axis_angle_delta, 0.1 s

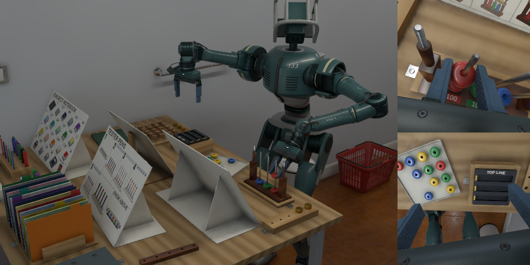R 544 -202 306, -1 0 -100, 0 -100 0, 110. L 570 275 105, 70 -11 -71, -15 -99 1, 30. Base. Camera 2068 1184 994, -70 -61 -38, -65 76 -1

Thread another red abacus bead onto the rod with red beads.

right position: 0.0 0.0 0.0
left position: 0.1 0.0 -3.2; rotation: -0.34 -0.74 0.58 0.9; gripper: 2.5
